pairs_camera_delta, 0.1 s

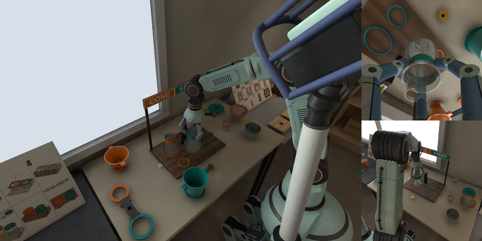R 61 58 971, -1 78 63, -57 52 -64, 48, tips 0 -32 146, 28 16 146, -28 16 146. Base. Camera 841, 0 -77 -64

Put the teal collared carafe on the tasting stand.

position x=+28 y=-36 z=+42 rotation rx=+0.6 ry=+1.8 rz=+0.9 grip=-14 thumb thumb_x=+0 thumb_y=+14 thumb_z=-5 index index_x=-17 index_y=-10 index_z=-7 middle middle_x=+19 middle_y=-11 middle_z=-8 | base forward=+0 left=+0 turn_left=+0.0
